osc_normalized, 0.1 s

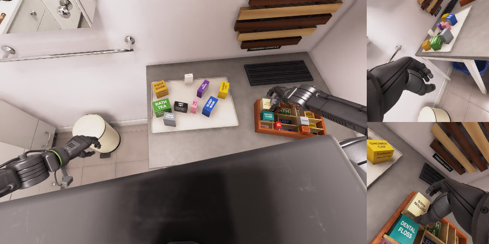R 405 -482 100, -2 0 -100, 95 -32 -2, 63, tips 13 2 105, 20 77 106, 6 77 105, -9 34 51, -19 34 46. L 323 283 141, 8 -6 -99, -78 61 -10, 12, tips 13 -26 105, 20 -52 105, 6 -51 105, -9 -34 56, -18 -33 50. Base. Head -12 66. Camera 110 -12 729, 40 -8 -91, -20 -98 0

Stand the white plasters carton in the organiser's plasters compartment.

[0.000, 0.000, 0.000, 0.000, 0.000, 0.000, -0.56, 0.000, 0.000, 0.000, 0.000, 0.000, 0.000, 0.000, 0.000, 0.000, 0.001, -0.001, 0.007, 0.002, -0.003, 0.009, 0.000, 0.000, 0.000, 0.000, 0.000, 0.000, 0.70, 0.000, 0.000, 0.000, 0.000, 0.000, 0.000, 0.000, 0.000, 0.000, 0.000, 0.000, 0.000, 0.000, 0.000, 0.000, 0.000, 0.000, 0.000, 0.000, 0.000]
